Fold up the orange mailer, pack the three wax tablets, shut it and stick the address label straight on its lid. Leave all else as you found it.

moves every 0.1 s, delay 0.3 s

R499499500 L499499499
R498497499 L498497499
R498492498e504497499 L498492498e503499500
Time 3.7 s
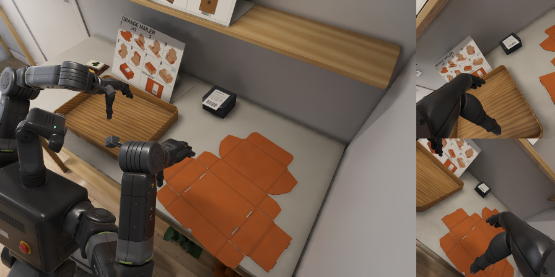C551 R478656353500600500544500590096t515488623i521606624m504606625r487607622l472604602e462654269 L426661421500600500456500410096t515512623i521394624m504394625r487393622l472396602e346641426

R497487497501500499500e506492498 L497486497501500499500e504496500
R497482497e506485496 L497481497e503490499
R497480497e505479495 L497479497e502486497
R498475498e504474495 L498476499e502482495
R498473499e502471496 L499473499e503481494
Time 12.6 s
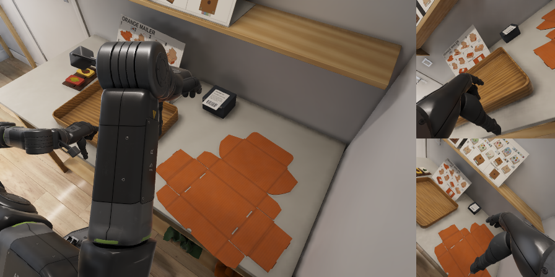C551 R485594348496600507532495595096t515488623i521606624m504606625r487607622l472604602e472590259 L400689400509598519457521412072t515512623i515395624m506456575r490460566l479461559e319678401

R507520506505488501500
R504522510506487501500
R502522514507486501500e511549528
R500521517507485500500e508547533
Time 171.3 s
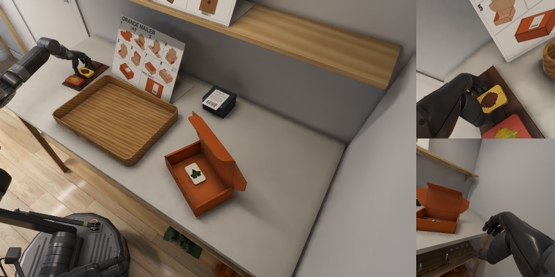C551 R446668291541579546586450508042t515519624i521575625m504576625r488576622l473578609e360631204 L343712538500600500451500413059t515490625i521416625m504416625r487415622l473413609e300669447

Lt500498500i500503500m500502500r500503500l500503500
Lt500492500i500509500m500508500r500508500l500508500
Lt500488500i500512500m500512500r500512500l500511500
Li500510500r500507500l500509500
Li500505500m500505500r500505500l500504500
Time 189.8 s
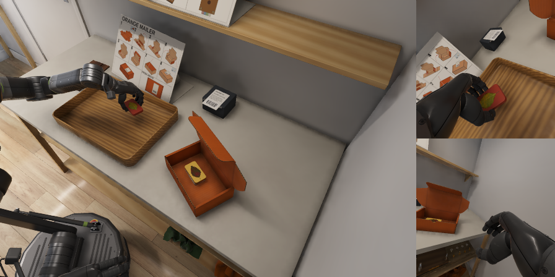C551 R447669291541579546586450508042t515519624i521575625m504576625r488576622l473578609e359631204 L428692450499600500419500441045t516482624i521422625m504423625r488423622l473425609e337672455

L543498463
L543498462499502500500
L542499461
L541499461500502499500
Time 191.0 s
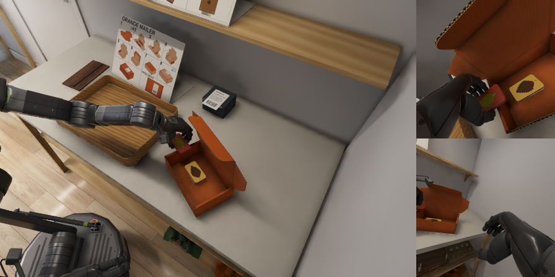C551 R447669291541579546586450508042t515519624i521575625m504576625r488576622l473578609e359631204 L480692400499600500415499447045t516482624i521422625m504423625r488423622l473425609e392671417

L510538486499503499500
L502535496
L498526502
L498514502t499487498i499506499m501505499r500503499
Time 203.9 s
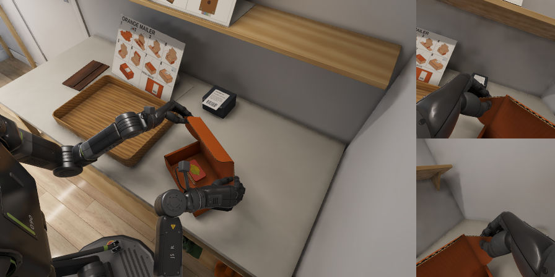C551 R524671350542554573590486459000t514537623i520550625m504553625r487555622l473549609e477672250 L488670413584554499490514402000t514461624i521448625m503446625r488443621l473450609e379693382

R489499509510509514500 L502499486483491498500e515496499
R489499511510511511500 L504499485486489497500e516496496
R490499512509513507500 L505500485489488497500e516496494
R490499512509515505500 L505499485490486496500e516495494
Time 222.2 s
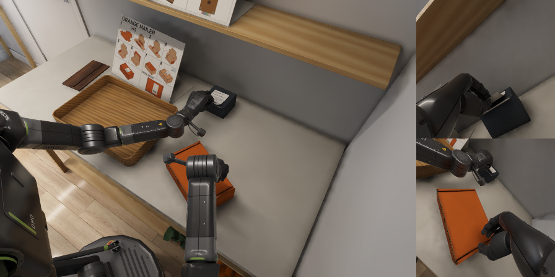C551 R504682355495599488535513593020t515529624i521565625m504565625r487565622l473567609e495641260 L508692460547557567467582453000t515459623i521447625m505448625r488452621l472449610e401678395

L481471468503507498500
L478485459501513500500
L479496451499517502500
L482499447498517502500
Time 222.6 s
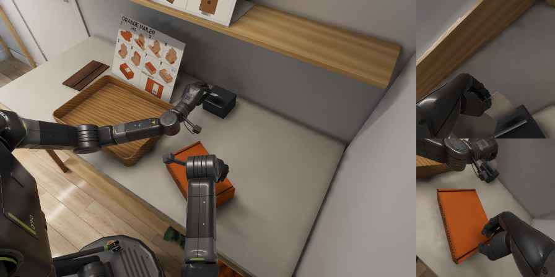C551 R504682355495599488535513593020t515529624i521565625m504565625r487565622l473567609e495641260 L504676455552547572473588462000t515459624i521448625m504448625r488452621l472450610e394680397

L485499445498515502500e471506503
L487499444498514502500
L489499445499513502500
L490499444499512502500
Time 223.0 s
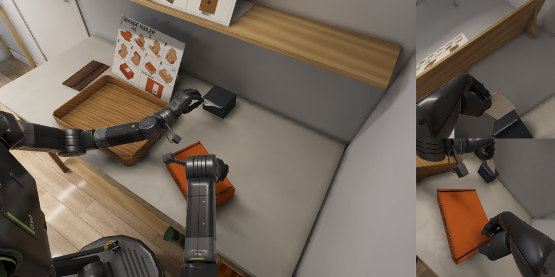C551 R504682355495599488535513593020t515529624i521565625m504565625r487565622l473567609e495640260 L497672435565548559464588468000t515459624i521448625m504448625r488452621l472450610e379686397

L490499444498511502500e489504495
L490499444498511501500e492504494
L493499457499508501500
L496499478
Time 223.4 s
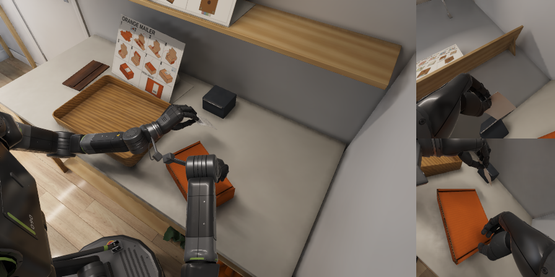C551 R504682355495599488535513593020t515529624i521565625m504565625r487565622l473567609e495640260 L492672411573551545456586474000t515459624i521448625m504448625r488452621l472450610e370688396

L499498494500502500500
hold
hold
L500501480501497497500
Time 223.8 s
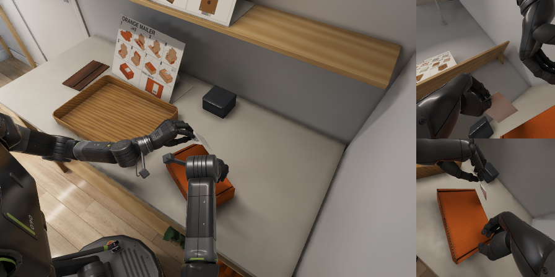C551 R504682355495599488535513593020t515529624i521565625m504565625r487565622l473567609e495640260 L489672394576553537452585477000t516459624i521448625m504448625r488452621l472450610e368690394

L501503459503495494500e508517458
L503508448504493492500e510517451
L504511450505493491500e515510465
L506516460504495493500e514505478
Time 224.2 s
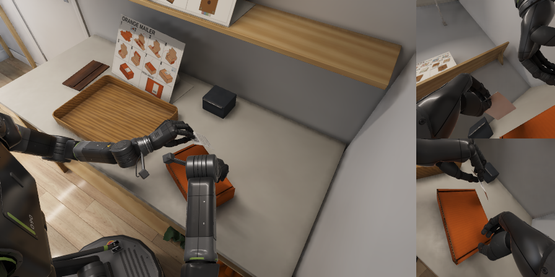C551 R504682355495599488535513593020t515529624i521565625m504565625r487565622l473567609e495640260 L490672391577552537453586477000t516459624i521447625m504448625r488451621l472450610e369691391

L506518474503498495500e510502487
L503519486e504501492
R499499502 L499520492501500498500
R503500511499497500500 L496518496
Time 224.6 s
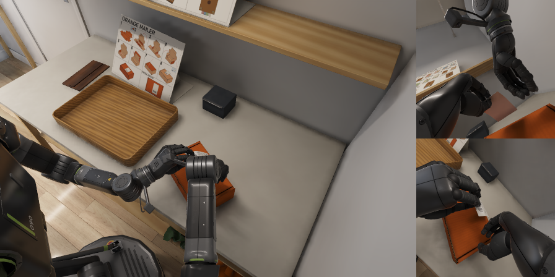C551 R504682354495599488535513593020t515529624i521565625m504565625r487565622l473567609e495640260 L492677372578541547465591479000t516459624i521447625m504448625r488452621l472450610e374696376

R508501522499494500500 L494516497
R511502528499492500500 L494514498
R510502527500492500500 L494513498t501496499i499505498
R506501517 L495508498t500499499i500502499m500501499
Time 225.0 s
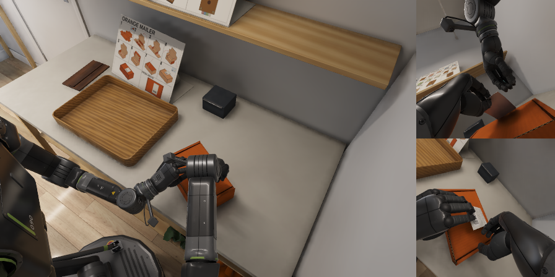C551 R505682356495599487534513593020t515529624i521565625m504565625r487565622l473567609e495640262 L492685367580537548468593481000t516459624i521447625m504448625r488452621l472450610e375697374

Lt500501500i500499500m500499500l500499500
R499498499500500499500 Lt500501500i500498500m500498500r500498500l500498500
Lt500502500i500497500m500497500r500497500l500497500
R499499500 Lt500503500i500497500m500497500r500496500l500497500
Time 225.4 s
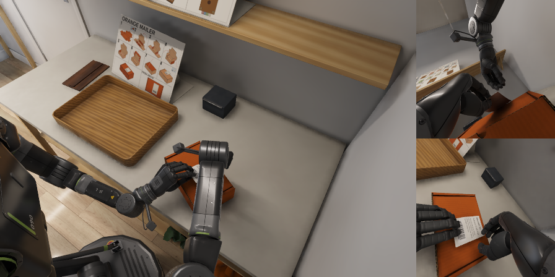C551 R509683366496599486525515596020t515529624i521565625m504565625r487565622l473567609e494639273 L490690366579537548468593481000t516460624i521448625m504448625r488452621l472450610e373697373

Lt500507500i500494500m500493500r500492500l500495500
Lt500512500i500491500m500490500r500487501l500488500
Lt500512500l500491500
Lt500510500r500493501l500494500
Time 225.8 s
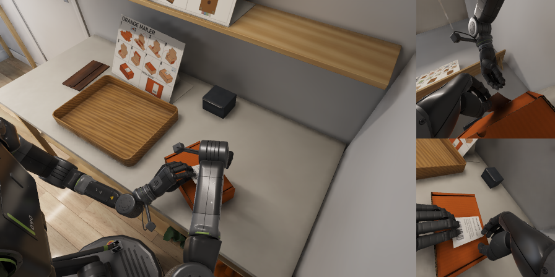C551 R509683366497599486525514596020t515529624i521565625m504565625r487565622l473567609e494639273 L490690366579537548468593481002t515462624i521445625m504445625r488449621l473447610e372697373

Lt500507500l500495500
Lt500504501
Lt500501501r500499500
Lt500499501
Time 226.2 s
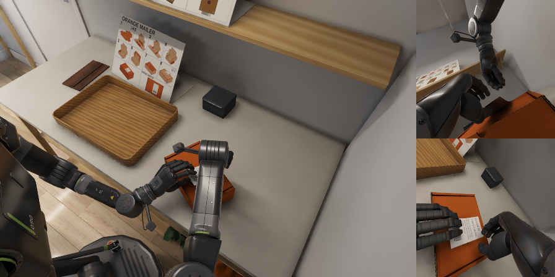C551 R509683366497599486525514596020t515529624i521565625m504565625r487565622l473567609e494639273 L490690366579537548468593481024t515474624i521436625m504435625r488436622l473437610e373697373

Lt500497500
R498501502 Lt500497500
R491510511 Lt499496500
R484520520
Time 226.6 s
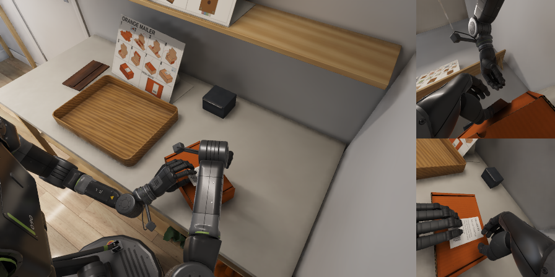C551 R509683366497599486525514596020t515529624i521565625m504565625r487565622l473567609e494639273 L490690366579537548468593481027t515478625i521436625m504435625r488435622l473433610e373697373

R486524516 Lt500497500
R493523507 Lt500498500
R498520500
R499517499
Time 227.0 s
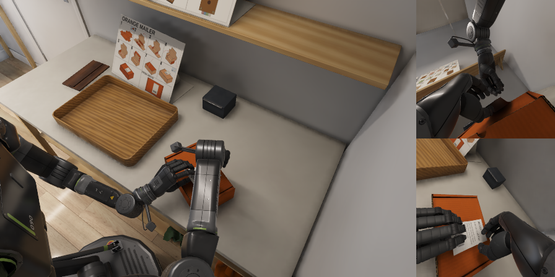C551 R506688370496599486525515596020t515529624i521565625m504565625r487565622l473567609e492642277 L490690366579537548468593481023t515474625i521436625m504435625r488435622l473432610e373697373

R499515499
R499515499
R499515497
Ri500505502m500504502
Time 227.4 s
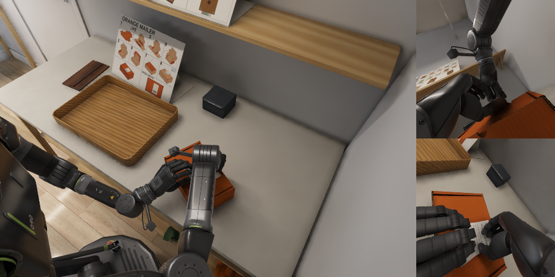C551 R505696372497599486525514596020t515529624i521564625m504564625r487565622l473567609e491646278 L490690366579537548468593481022t515472625i521436625m504435625r488435622l473432610e373697373

Rm500505502 L497499498t500497499
Rt500501500i501507502m500506502 L493499496
Rt500501501i501508503 L488499493t500496498
Ri501509503m500507503 L484497490t500494498
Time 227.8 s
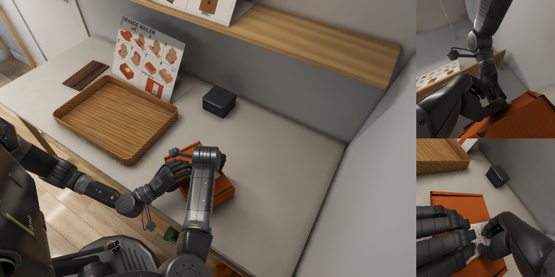C551 R505697373497599488525512596018t515528624i521560624m504561624r487565622l473567609e490647278 L490690366579537548468593481024t515474625i521436625m504435625r488435622l473432610e373697373

Ri500512504m499508504 L479498487t500493498
Rt498504500i500514504m499509504 L478497485t499491497
Rt498505499i500515504m499510504 L483497488t499490497
Rt499502499i500519504m499512505 L490497492
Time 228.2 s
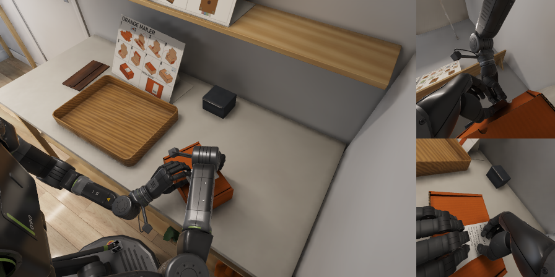C551 R504697373496599488524513596018t516526625i521558623m504561623r487565622l473567609e490647278 L487691365579537548468593481027t516477625i521436625m504435625r488435622l473432610e370697373

Rt500500499i500520504m499512505 Lt499495498
Rt500499500i501520504m500511505 Lt500501501
Ri501520504m500511505 Lt500503502
Ri501521503
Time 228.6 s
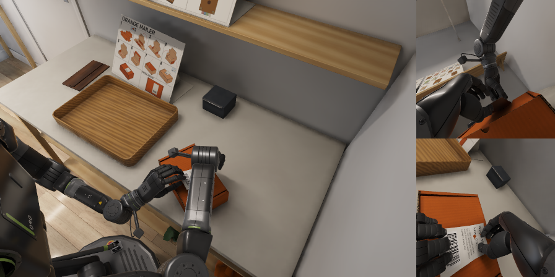C551 R504697373497599488524512596015t515530625i521558624m504562624r487565622l473567609e490647278 L481690361580537548469593481019t515469623i521436625m504435625r488435622l473432610e366698372

L503501503
Ri501522503 L504502503
Ri501522503 L504502504
Ri501523503m499511505 L503502503
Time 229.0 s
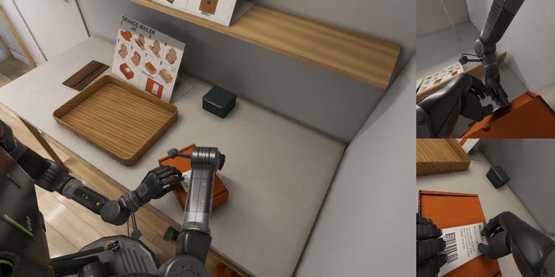C551 R504696372497599488524512596018t515529625i521560625m504564624r487565622l473567609e490647278 L480690360580537548468593481020t515471624i521436625m504435625r488435622l473432610e365698371

hold
Ri501524503
hold
R501513498 L500499502t500503500i500497500m500498500r500497500l500498500
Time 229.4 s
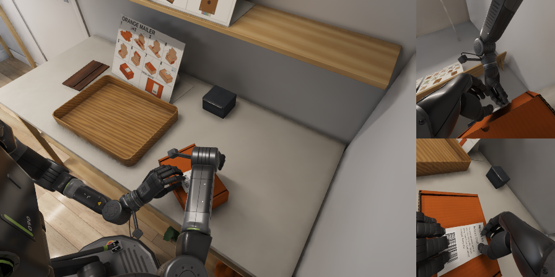C551 R504696372497599489524512596019t515529625i521562625m504564625r487565622l473567609e490647278 L481690361580537548468593481020t515471624i521436625m504435625r488435622l473432610e366698372

R502504497i501524503e502496498 L491495503499500502500
R499495495 L481491505498500503500t500503500i500497500m500497500r500497500l500497500
R488495490498501500500i500519501m499507502 L477489507498501503500t500504500i500497500m500496500r500497500l500496500
R475496486i500510500m499503501 L477488509499501502500i500497500
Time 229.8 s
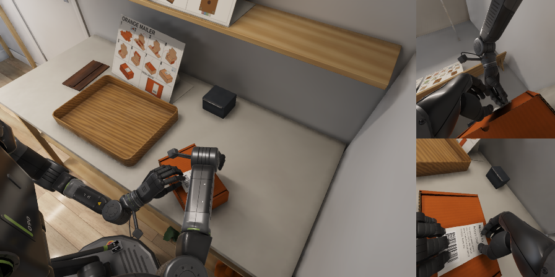C551 R504696372497599488524512596020t515529625i521564625m504565625r487565622l473567609e490647278 L481690361580537548468593481021t515471624i521435625m504435625r488434622l473432610e366698372

R470496482i500489500m500493498 L479488512499500502500t500505500i500495500m500496500r500496500l500496500
R471498483i500482499m501491497 L481488515498500503500t500503500i500497500
R483508490i499483499m501492497 L485489519498502504500t500505500i500495500m500495500r500495500l500495500e484491520
R494516496i499489498m501496498 L487489523498504505500t500503500i500497500m500497500r500497500l500497500
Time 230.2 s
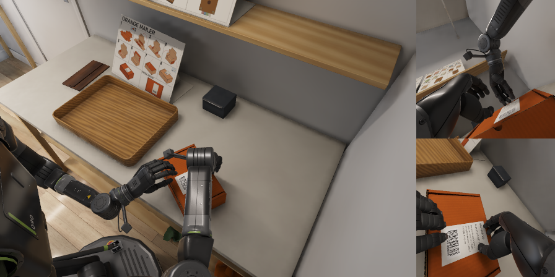C551 R500695369497599487525514596037t515529625i521587628m503575629r487565622l473567609e492646274 L473687364578542546464591479030t515476624i521431625m504430625r488430622l473428610e357697374

R500512500 L487489527497504506500t501505500i500495500m500495500r500495500l500495500
R500508499i500497498 L487489528497504506500t501503500i500498500m500498500r500498500l500498500
R500500497i500498499 L487489529497505506500t500505500i500495500m500495500r500495500l500495499
R496494494 L488489531497505506500t500503500i500498500m500498500r500498500l500498499e484476540
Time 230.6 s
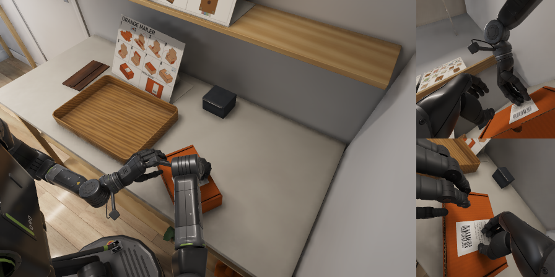C551 R492696364497599488525513596023t515529625i521567627m504566626r487565622l473567609e491648269 L466682371577547543459588477040t514480624i521426625m504426625r488425622l473423610e349694382

R483493489 L489489534497505506500t500506500i500494500m500494500r500494500l500495500e485470543
R473497484 L489489536498504506500t500502500i500498500m500498500r500498500l500498500e485464543
R479507487i500501501 L490488539498504506500t500506500i500494500m500494500r500494500l500494500
R492513495 L492489537497504505500t500504500l500496500
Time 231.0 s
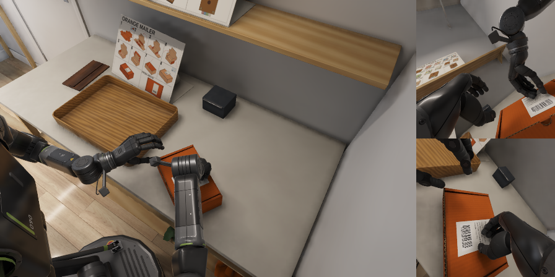C551 R491696364497599486525514596020t515529625i521564625m504565626r487565622l473567609e492648269 L460678383575556535449583477049t515485624i521421625m504421625r488421622l473419609e342686396

R500510499 L496494523498503503500
R500503499t500499500i500503500m500502500r500501500l500501500 L499498508
R501489497i501505501
R502475497500501501500t500497500i501507501m500504501r500502500l500502500
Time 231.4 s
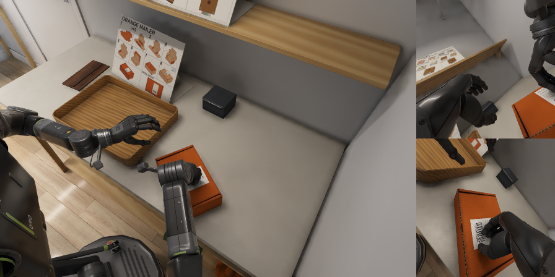C551 R484697360497599487525513596019t515529625i521563625m504564625r487565622l473567609e491650265 L456674399572563528441577477060t515491624i522416625m504416625r487415622l473412609e335670414

R506470497502501500500t500496499m500504500r500503500l500503500
R508477496502502499500t501497500i500502500m500502500e505487494
R513483494502502499500t501495500i500503500m500504500r500505500l500505500
R516486492502502499500t500497500r500503500l500503500
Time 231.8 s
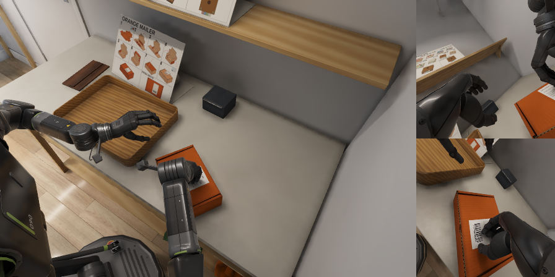C551 R484692359497599487526514596023t514528625i521567626m504566625r487566622l473568609e492648265 L456674401572564526440577477062t515492624i522415625m504414625r487414622l473412609e334667415

R519488489503502499500t500495500i500505500m500505500r500505500l500505500
R518488488503502499500t500498500i500502500m500502500r500502500l500502500
R518487487504502499500t500494500i500505500m500506500r500506500l500506500
R519486485504503499500t500498500i500502500m500502500r500502500l500502500
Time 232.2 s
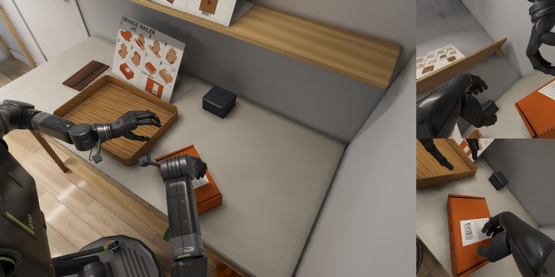C551 R489685357498599490529510595033t515523624i521571626m504571625r487571622l473573609e494643261 L455673401572564527440577477062t515492624i522415625m504414625r487414622l473412609e334667415

R520486481504503499500t500493500i500506500m500506500r500506500l500506500
R522486477505503498500t500498500i500502500m500501500r500502500l500501500
R524487474505503498500t500493500i500507500m500506500r500507500l500506500
R522488475504503499500m500505500
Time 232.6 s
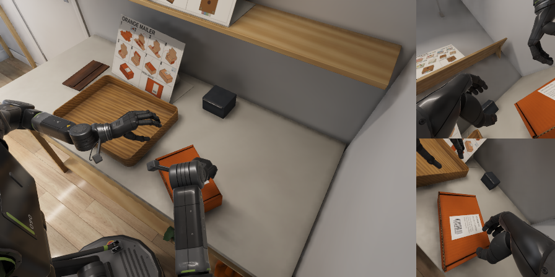C551 R497679352499600495532505595042t515518624i521575626m504576625r487576622l473578609e494642254 L456674401572564527440577477062t515492624i522415625m504414625r487414622l473412609e334667415

R514492484503502499500l500504500
hold
hold
hold
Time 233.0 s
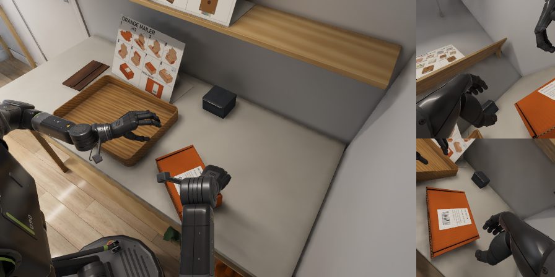C551 R507674343501600502536498593054t515512624i521582626m504581626r487582622l473584609e493640242 L456673401572564527440577477062t515492624i522415625m504414625r487414622l473412609e334667415

hold
hold
R500500499 L499498498
R501500499 L498498497
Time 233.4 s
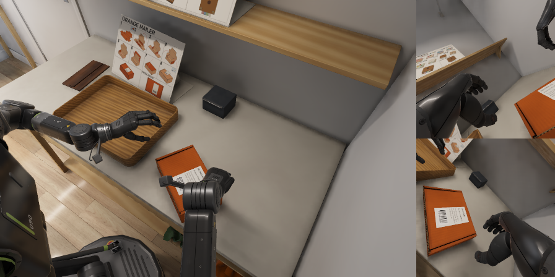C551 R508673342502600503537496593057t515511624i522583626m504583625r487584622l473585609e493639240 L456674401572564527440577477062t515492624i522415625m504414625r487414622l473412609e334667415

L498498498
hold
L499499500
hold
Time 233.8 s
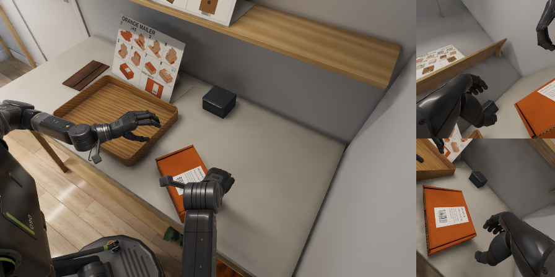C551 R508674341502600503537496593057t515511624i522583626m504583625r487584622l473585609e493639240 L455673400572564527440577477062t515492624i522415625m504414625r487414622l473412609e334667415

hold
hold
hold
hold
